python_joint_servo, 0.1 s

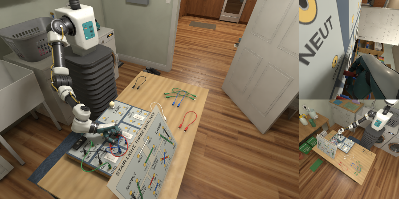R joints 29 33 60 87 -56 -135, 625 -402 54, 84 -9 -54, 14 99 5, 0, tips 15 39 103, 19 56 108, 6 46 61, -10 43 56, -22 42 51. Torso joints 446. Base. Camera 1019 -761 830, -38 64 -67, 85 53 3
arm.servo_j([0.507, 0.571, 1.051, 1.513, -0.972, -2.351])
arm.gripper.move(0.000)
arm.move_thumb(0.015, 0.039, 0.103)
arm.move_index(0.019, 0.056, 0.108)
arm.move_middle(0.006, 0.046, 0.061)
arm.move_ring(-0.010, 0.043, 0.056)
arm.move_little(-0.022, 0.042, 0.051)
torso.move(0.446)
base.move(0.000, 0.000, 0.000)

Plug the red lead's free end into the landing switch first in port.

arm.servo_j([0.496, 0.573, 1.059, 1.511, -0.973, -2.348])
arm.move_thumb(0.020, 0.055, 0.094)
arm.move_index(0.023, 0.037, 0.094)
arm.move_middle(0.006, 0.045, 0.063)
arm.move_little(-0.021, 0.041, 0.051)
